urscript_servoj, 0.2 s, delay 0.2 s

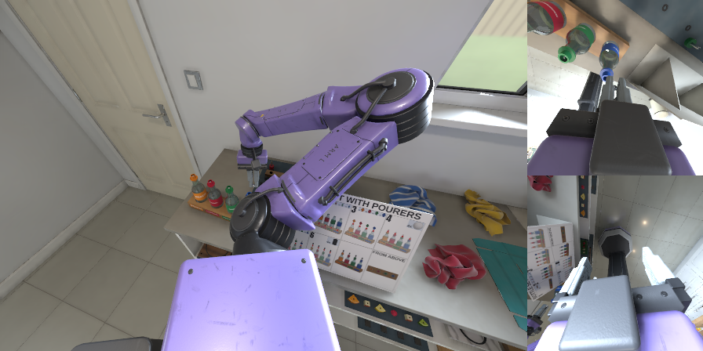R joints 142 19 59 83 103 110 -166, 483 -73 433, 0 0 -100, 0 -100 0, 94. L joints 128 12 -97 135 78 -81 -31, 59 506 231, -1 -16 -99, 100 -10 1, 9. Torso joints 826. Base. Head 85 46. Camera 57 80 703, 6 70 -72, 100 -9 0
servoj([2.4869, 0.3334, 1.0378, 1.4447, 1.8038, 1.9237, -2.8890]) # right
rq_move(0) # right
servoj([2.2410, 0.2023, -1.6891, 2.3582, 1.3598, -1.4164, -0.5477]) # left
rq_move(230) # left
set_torso([0.826])
set_base([0.000, 0.000, 0.0000])
set_head([1.4826, 0.7985])

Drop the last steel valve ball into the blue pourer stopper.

servoj([2.4878, 0.3349, 1.0377, 1.4455, 1.8036, 1.9240, -2.8898]) # right
servoj([2.2353, 0.2657, -1.6833, 2.3825, 1.3679, -1.3649, -0.6221]) # left
rq_move(254) # left
set_base([0.000, 0.000, -0.0002])
set_head([1.4807, 0.7980])
